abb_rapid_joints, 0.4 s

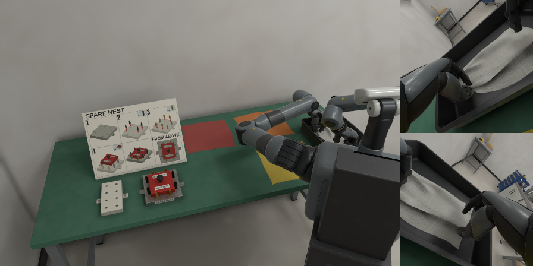R joints 120 23 -107 88 -84 87 -46, 481 46 865, 1 0 -100, 61 -80 1, 22, tips 17 20 123, 26 73 125, 6 44 75, -13 40 67. L joints 47 60 -41 102 81 -62 -9, 621 169 839, 0 0 -100, -61 79 0, 0, tips 17 -37 122, 24 -55 123, 6 -44 65, -13 -42 58. Torso joints 520. Base. Camera -804 128 1778, 73 37 -58, 41 -91 -6
T_ROB_R: MoveAbsJ [120.0,23.1,-106.7,87.9,-84.0,87.4,-46.1], vmax, fine, tool0;
T_ROB_R: g_MoveTo 22.0;
T_ROB_R: Set_thumb [17.0,20.0,123.5];
T_ROB_R: Set_index [25.9,72.8,125.3];
T_ROB_R: Set_middle [5.6,44.1,75.0];
T_ROB_R: Set_ring [-13.1,39.9,66.9];
T_ROB_L: MoveAbsJ [47.4,60.0,-40.9,102.3,81.2,-62.2,-8.9], vmax, fine, tool0;
T_ROB_L: g_MoveTo 0.0;
T_ROB_L: Set_thumb [16.9,-37.4,122.2];
T_ROB_L: Set_index [24.2,-54.6,123.3];
T_ROB_L: Set_middle [5.6,-44.1,65.4];
T_ROB_L: Set_ring [-13.5,-42.1,57.6];
Set_torso [519.5];
Set_base [0.0,0.0,0.0];

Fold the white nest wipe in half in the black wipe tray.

T_ROB_R: MoveAbsJ [119.9,22.1,-106.5,87.3,-83.8,87.7,-45.8], vmax, fine, tool0;
T_ROB_R: g_MoveTo 29.2;
T_ROB_R: Set_thumb [17.0,15.0,123.5];
T_ROB_R: Set_index [26.9,77.8,125.3];
T_ROB_R: Set_middle [5.6,44.3,75.0];
T_ROB_R: Set_ring [-13.1,39.9,67.1];
T_ROB_L: MoveAbsJ [47.3,59.9,-41.0,102.1,81.2,-62.1,-9.0], vmax, fine, tool0;
T_ROB_L: Set_thumb [18.0,-40.3,121.6];
T_ROB_L: Set_index [24.3,-52.1,122.4];
T_ROB_L: Set_middle [5.6,-44.1,65.3];
T_ROB_L: Set_ring [-13.5,-42.1,57.5];
Set_base [0.2,0.0,0.0];
